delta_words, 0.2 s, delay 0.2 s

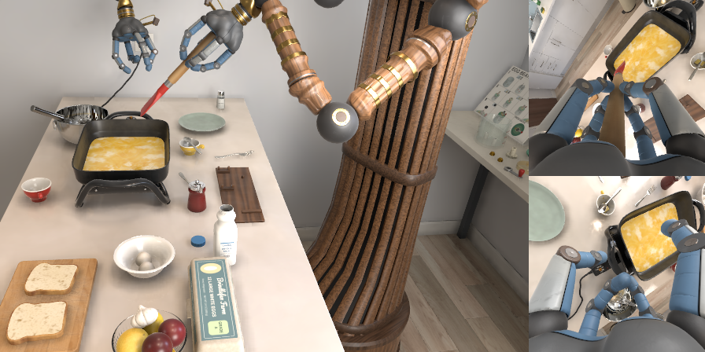R -424 555 1734, 26 88 -39, -84 0 -55, 55, tips 0 -37 179, 106 0 178, 0 37 179, 14 0 138. L -183 407 1374, -71 70 -9, -12 0 99, 20, tips 0 20 178, 20 0 179, 0 -20 178, -19 0 178. Base. Camera 844, 4 49 87, 100 -8 0

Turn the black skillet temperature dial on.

R right 0 tipaway 0 open 1t500500500i510500496m500500501r504500492 L right 0 tipaway 0 close 15t499482489i470499481m500528482r528500483 B489455541
